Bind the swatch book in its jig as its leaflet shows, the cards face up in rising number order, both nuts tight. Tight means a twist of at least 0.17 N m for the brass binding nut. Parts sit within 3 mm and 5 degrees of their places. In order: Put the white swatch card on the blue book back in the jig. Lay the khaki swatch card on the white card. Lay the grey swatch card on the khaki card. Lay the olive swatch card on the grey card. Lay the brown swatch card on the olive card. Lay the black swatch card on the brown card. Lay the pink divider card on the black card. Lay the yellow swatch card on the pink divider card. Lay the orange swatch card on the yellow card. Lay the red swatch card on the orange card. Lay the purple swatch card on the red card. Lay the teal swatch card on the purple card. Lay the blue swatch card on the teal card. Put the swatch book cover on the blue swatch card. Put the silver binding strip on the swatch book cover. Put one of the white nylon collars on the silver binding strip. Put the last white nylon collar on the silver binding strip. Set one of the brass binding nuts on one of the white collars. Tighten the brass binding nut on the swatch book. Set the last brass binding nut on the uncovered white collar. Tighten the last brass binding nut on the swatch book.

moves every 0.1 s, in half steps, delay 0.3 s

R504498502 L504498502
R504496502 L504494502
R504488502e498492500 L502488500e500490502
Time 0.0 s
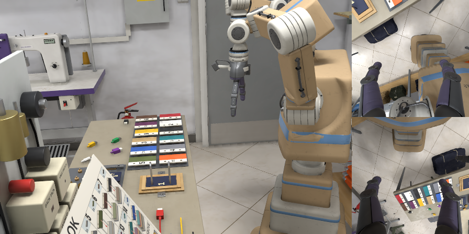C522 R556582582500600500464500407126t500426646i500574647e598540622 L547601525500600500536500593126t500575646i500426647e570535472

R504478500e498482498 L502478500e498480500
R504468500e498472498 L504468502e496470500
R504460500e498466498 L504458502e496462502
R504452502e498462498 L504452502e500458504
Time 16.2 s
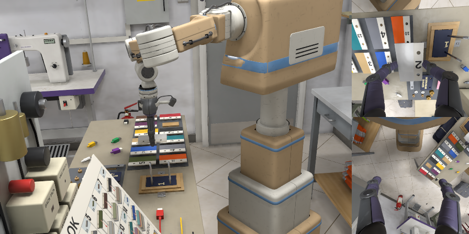C522 R540522623500600500421500439126t500426646i500574647e597480634 L474625518500600501504501400050t500533646i500467646e491538471

L502500483e508492498
L503498494
hold
hold
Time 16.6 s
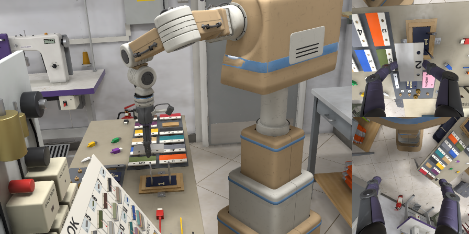C522 R540522623500600500421500439126t500426646i500574647e597481634 L472625502500600501504501400050t500533646i500467646e502528466

hold
L503498501
L505498497
L516498488
L530500476499500503500
L541502467
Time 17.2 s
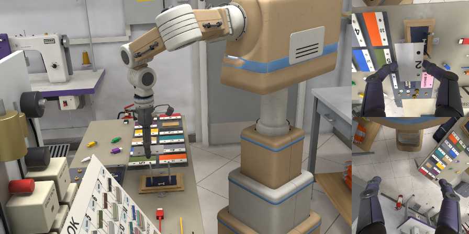C522 R540522623500600500421500439126t500426646i500574647e597481634 L473626501500600500504500400050t500533646i500467646e502528466

L543504466
L531508477
L515510489
hold
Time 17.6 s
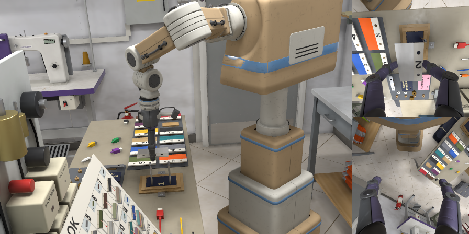C522 R540522623500600500421500439126t500426646i500574647e597481634 L478626497499600500504500400050t500533646i500467646e509527464

L502500499
hold
hold
hold
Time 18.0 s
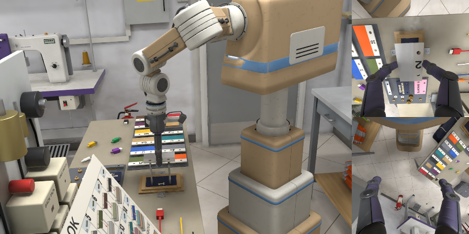C522 R540522623500600500421500439126t500426646i500574647e597481634 L481628494499600500504500400050t500533646i500467646e513527463

hold
L503498501497502499500
L503500501
L503502501
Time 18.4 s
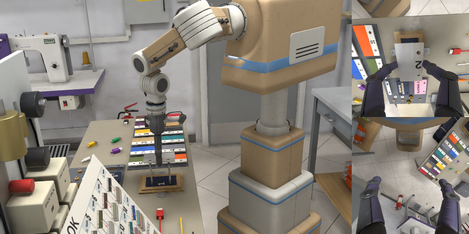C522 R540522623500600500421500439126t500426646i500574647e597481634 L481628494499600500504500400050t500533646i500467646e513527463

L503504501
L504504500
L502502499
L502500499
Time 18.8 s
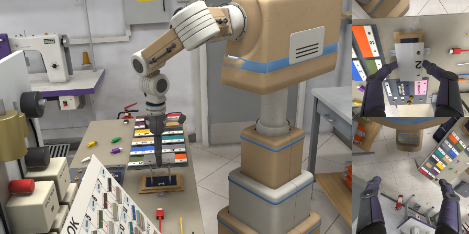C522 R540522623500600500421500439126t500426646i500574647e597481634 L481629494499600499503499400050t500533646i500467646e512527463

hold
hold
L503508501
L503520501e495518499
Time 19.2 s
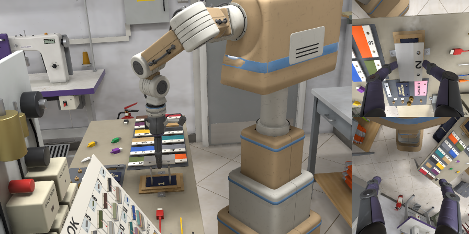C522 R540522623500600500421500439126t500426646i500574647e597481634 L481630494499600499503499400050t500533646i500467646e511528463

L503532501e493530500
L503542498
L503546498498500501500
L503544501
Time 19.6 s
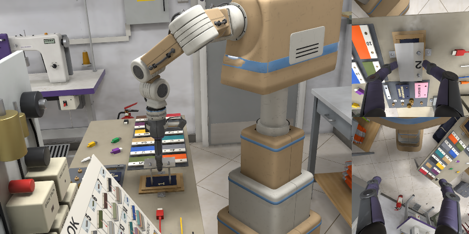C522 R540522623500600500421500439126t500426646i500574647e597481634 L481634494499600499503499400050t500533646i500467646e511529463

L503536501
L502524499
L502510499
hold
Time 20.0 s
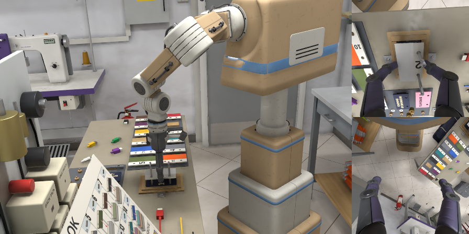C522 R540522623500600500421500439126t500426646i500574647e597481634 L481644494499600498503498400050t500533646i500467646e507536464

hold
hold
hold
hold
L503496501
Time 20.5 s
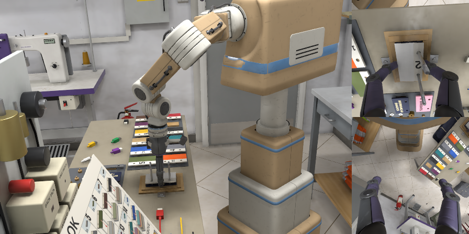C522 R540522623500600500421500439126t500426646i500574647e597481634 L481646494499600498503498400050t500533646i500467646e506538464

hold
L503498501
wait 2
L503496501t500491499i500513498
L503494501t500499500i500501500
Lt500502500i500498500
Lt500504500i500496500
hold
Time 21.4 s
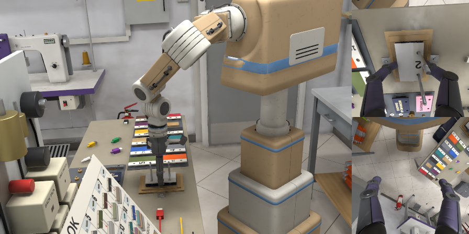C522 R540522623500600500421500439126t500426646i500574647e597481634 L481647494499600498503498400050t500534646i500467646e506538464

L503492501
L502474499
L502452499t500501500i500499500
L503424501e522460494
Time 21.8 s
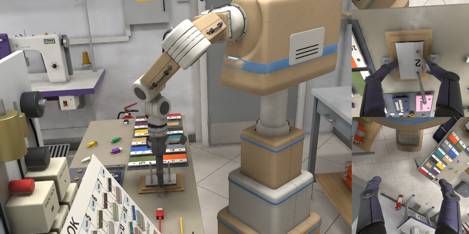C522 R540522623500600500421500439126t500426646i500574647e597481634 L481646494499600498503498400057t500537646i500463646e506538464

L502406511i500499500e520456498
L492422549
L478456589
L471488612502500499500
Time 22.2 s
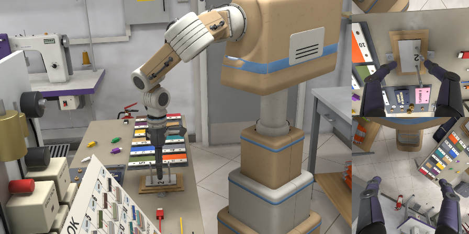C522 R540522623500600500421500439126t500426646i500574647e597481634 L481637494499600498503498400060t500539646i500462646e509532463

L469506622
L469514622
L470514624502498499500
L471514626
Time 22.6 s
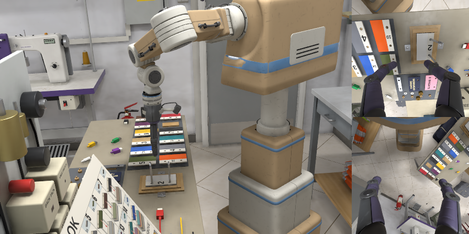C522 R540522623500600500421500439126t500426646i500574647e597481634 L477626510499600499503499400060t500539646i500462646e495530469

L473514620
L472518618
L473524616e450526613
L477536599
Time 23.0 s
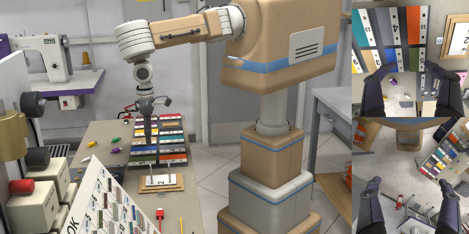C522 R539522623500600500421500439126t500426646i500574647e597481634 L469630537500600499504499400060t500539646i500462646e471538490

L482540573
L491538544
L497526523503500501500
L501514506
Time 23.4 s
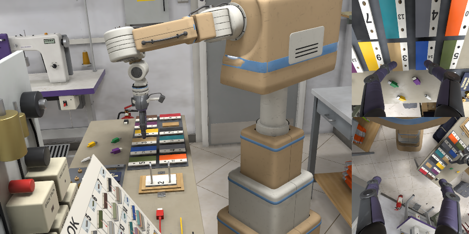C522 R539522623500600500421500439126t500426646i500574647e597480634 L463636561500600499504499400060t500539646i500462646e460545514

L501504502
hold
hold
hold
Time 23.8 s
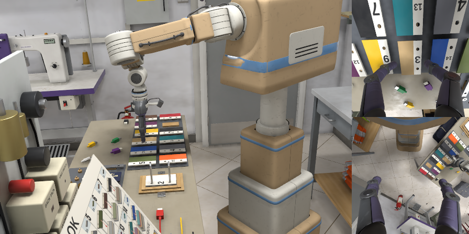C522 R540522623500600500421500439126t500426646i500574647e597480633 L461643567500600499504499400060t500539646i500462646e459549521

hold
hold
L504496500
L504502500
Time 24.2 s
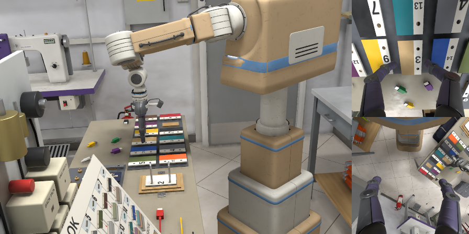C522 R540522623500600500421500439126t500426646i500574647e597480634 L461643567500600500504500400060t500539646i500462646e459549521

L505512497
L505516497
L503516498
L502512499
L504506500
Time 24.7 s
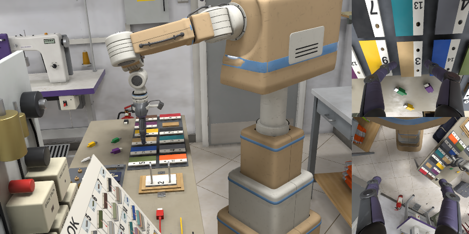C522 R540522623500600500421500439126t500426646i500574647e597480634 L462645567500600500504500400060t500539646i500462646e459549521

L504502500
hold
hold
hold
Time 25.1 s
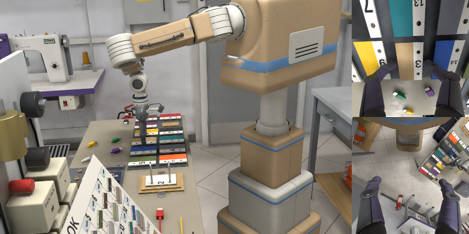C522 R540522623500600500421500439126t500426646i500574647e597480634 L462648567500600500504500400060t500539646i500462646e459551522

L500496500t500495500i500505500
hold
L502498499503500501500t500495500i500505500
L503498501t500499500i500501500
Lt500493499i500510498
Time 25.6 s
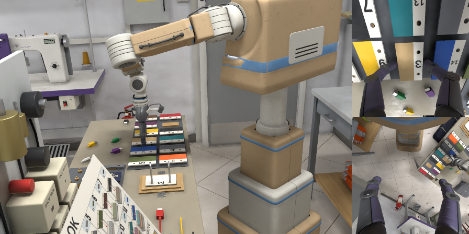C522 R540522623500600500421500439126t500426646i500574647e597480634 L461648567500600500504500400056t500537646i500464647e459551522

L502492499t500487497i500520495
L503474498498500501500t500483496i500526493
L506448499i500524494
L505420497t500482496i500525494
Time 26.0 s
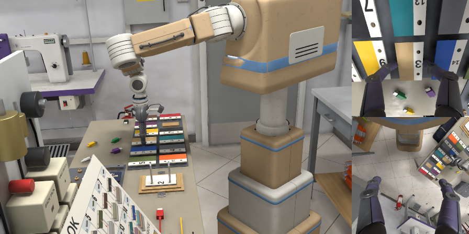C522 R540522623500600500421500439126t500426646i500574647e597480634 L461648567500600501504501400052t500534646i500466646e459551521

L506402490e498452480
L513410455e506444450
L523432420e521462421
L533460393e538484394
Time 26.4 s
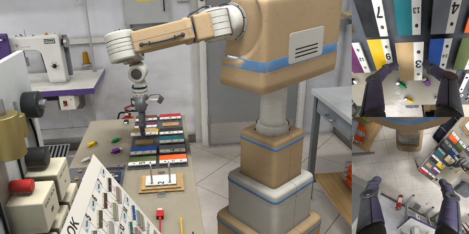C522 R540522623500600500421500439126t500426646i500574647e597480634 L462636567499600501504501400050t500533646i500467646e459547519

L535484382
L536494379
L537496381499500498500
L537496381e598462399
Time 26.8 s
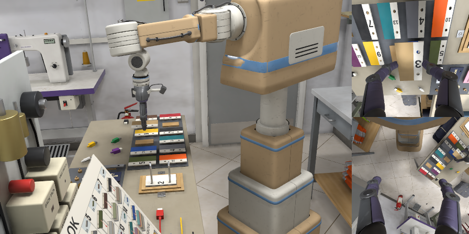C522 R540522623500600500421500439126t500426646i500574647e597480634 L466624549499600501504501400050t500533646i500466646e464539502

L534496380e605436413
L531494378e610434431
L532496384e616458441
L528502398e601478459
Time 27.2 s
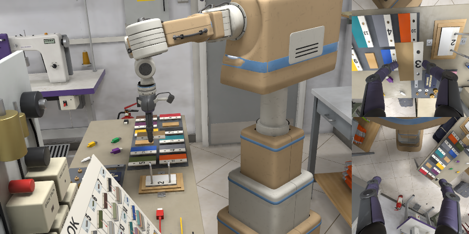C522 R540522623500600500421500439126t500426646i500574647e597480634 L474624523500600501504501400050t500533646i500466646e482535478

L526508413e582490473
L516514444
L510518473
L506512490
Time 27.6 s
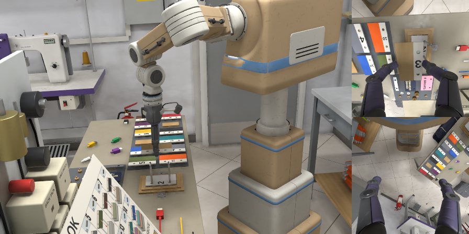C522 R540522623500600500421500439126t500426646i500574647e597481634 L480624499500600501504501400050t500533646i500466646e506525465

L503502498
hold
L503498501
hold
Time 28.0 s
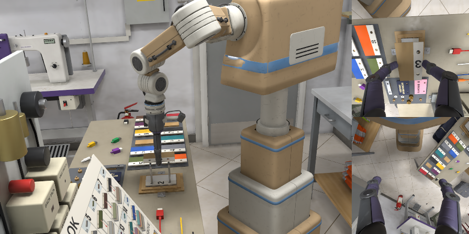C522 R539522623500600500421500439126t500426646i500574647e597481634 L481628494500600501504501400050t500533646i500466646e512526463

hold
L503498501
L504500500498502501500
L504502500
L502504499
L502504499
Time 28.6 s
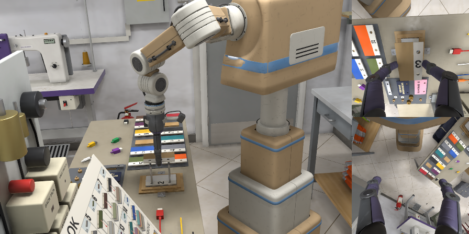C522 R540522623500600500421500439126t500426646i500574647e597481634 L481628494500600500504500400050t500533646i500466646e512526463

L503504501
L504510500
L503520498
L502534499
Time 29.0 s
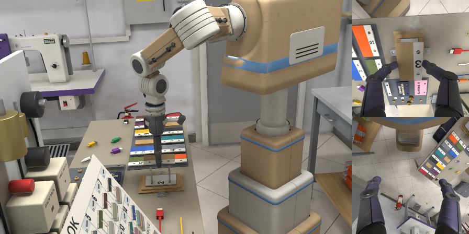C522 R540522623500600500421500439126t500426646i500574647e597481634 L481630494500600500503500400050t500533646i500466646e512526463

L503544501
L503548501
L503546501e483534503
L502536499e489530502
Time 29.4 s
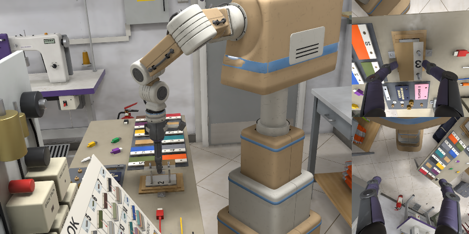C522 R540522623500600500421500439126t500426646i500574647e597481634 L481636494500600500503500400050t500533646i500466646e510529463

L503524498
L504510500
hold
hold
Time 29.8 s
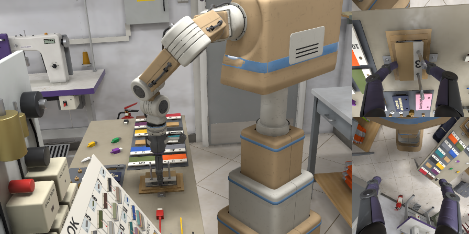C522 R540522623500600500421500439126t500426646i500574647e597481634 L481645493500600500503500400050t500533646i500466646e506536464

Lt500487497i500520496
Lt500496499i500507499
L503496501t500501500i500499500
Lt500503500i500497500
Lt500504500i500496500
L502492499
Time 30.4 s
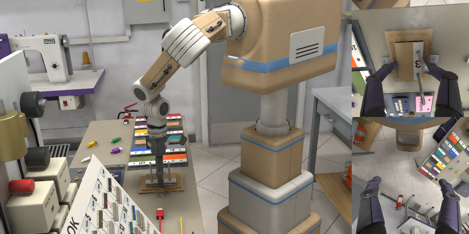C522 R540522623500600500421500439126t500426646i500574647e597481634 L481646494500600500503500400051t500534646i500466646e506537464

L502474499t500503500
L503454501
L503428501
L500410507e520452498
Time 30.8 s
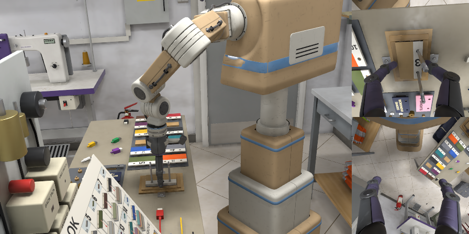C522 R540522623500600500421500439126t500426646i500574647e597481634 L481645494499600500503500400059t500538646i500462646e506536464

L483432538e477476511
L463468572e426504527
L449506595e388528547
L448528602e382538560
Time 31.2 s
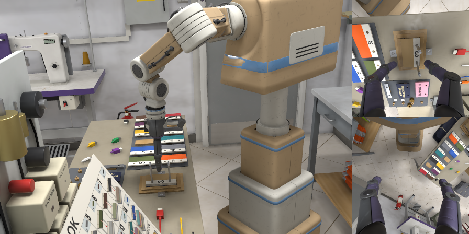C522 R540522623500600500421500439126t500426646i500574647e597480634 L480630495499600500503500400061t500539646i500462646e510528463

L455536605500498500500e387542573
L470534608
L502522607
L537512603
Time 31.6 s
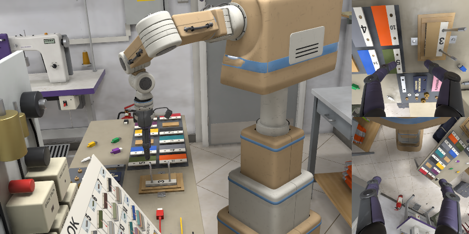C522 R539522623500600500421500439126t500426646i500574647e597481634 L469633515500600500503500400061t500539646i500462646e490532472

L573498582503500501500
L596490562
L593502548
L569520539
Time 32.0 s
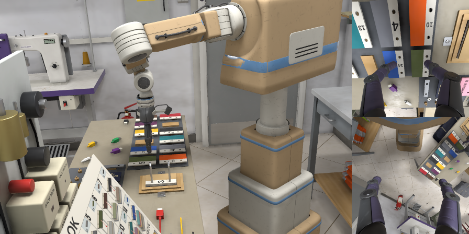C522 R540522623500600500421500439126t500426646i500574647e597480634 L472638538500600499504499400061t500539646i500462646e470540491

L541526527
L518522515
L508514507
hold
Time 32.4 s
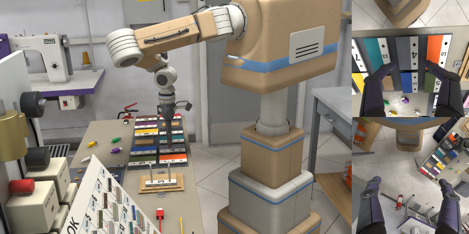C522 R540522623500600500421500439126t500426646i500574647e597480634 L488640547500600500504500400061t500539646i500462646e462546507

hold
hold
hold
L502508499
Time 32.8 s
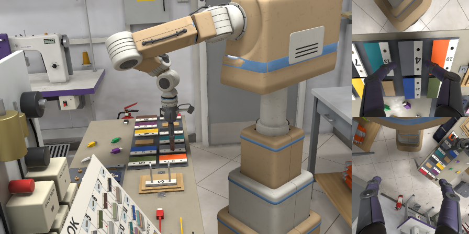C522 R540522623500600500421500439126t500426646i500574647e597480634 L489643549500600500504500400061t500539646i500462646e461549511

L501518497
L503520498
L503516498
L502508499
L503504501
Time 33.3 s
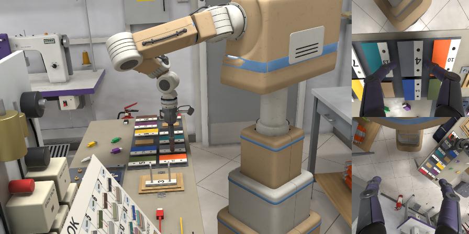C522 R540522623500600500421500439126t500426646i500574647e597480634 L489645549500600500504500400061t500539646i500462646e462550511

hold
hold
hold
Lt500495500i500505500
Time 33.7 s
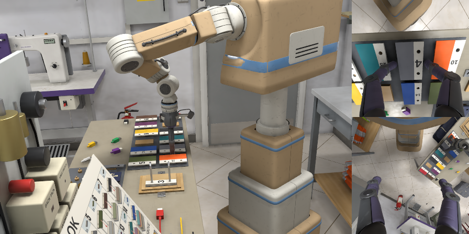C522 R540522623500600500421500439126t500426646i500574647e597480634 L489648548500600500504500400061t500539646i500462646e462551511

L503498498500498500500
Lt500495500i500505500
Lt500499500i500501500
Lt500494499i500510498
L503494501t500487498i500520496
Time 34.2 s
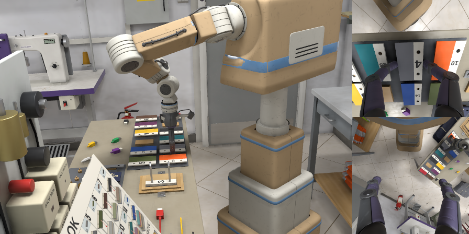C522 R540522623500600500421500439126t500426646i500574647e597480634 L489649548500600500505500400054t500535646i500465647e462551511

L501472502t500483496i500526493
L495446503i500524494
L477422509t500481495i500525493
L457410509
L429426490
L412458464
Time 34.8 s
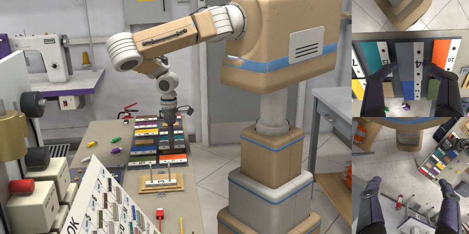C522 R539522623500600500421500439126t500426646i500574647e597480634 L489643549500600501505501400050t500534646i500467646e462549510

L406498439
L411526422
L422534409e540492446
Re496506500 L442526404499502503500e541496448
